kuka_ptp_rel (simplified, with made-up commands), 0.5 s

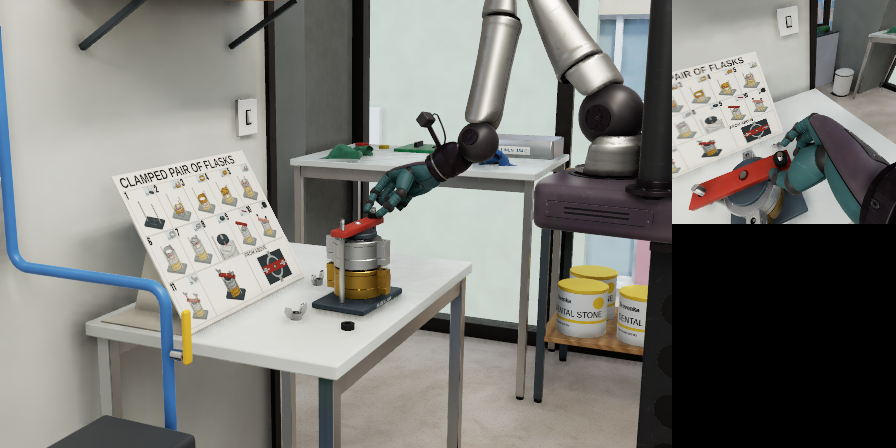R joints 10 38 32 140 19 -53 34, 460 162 170, 37 60 -71, 86 -52 1, 24, tips 16 20 124, 15 74 125, 7 44 70, -10 40 61, -22 39 55. Torso joints 703. Camera -390 1562 482, 55 -81 -20, -83 -56 0

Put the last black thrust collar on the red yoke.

PTP_REL {A1 -14.91, A2 -2.76, A3 4.74, A4 0.57, A5 23.76, A6 -6.20, A7 -2.60}
GRIP(22.2)
SET_thumb({thumb_x 0.0, thumb_y 1.2, thumb_z 0.0})
SET_index({index_x -0.2, index_y -1.4, index_z -0.7})
SET_middle({middle_x -0.5, middle_y 0.0, middle_z 1.1})
SET_ring({ring_x 0.1, ring_y -1.0, ring_z 2.5})
SET_little({little_x 1.0, little_y -0.2, little_z 2.4})
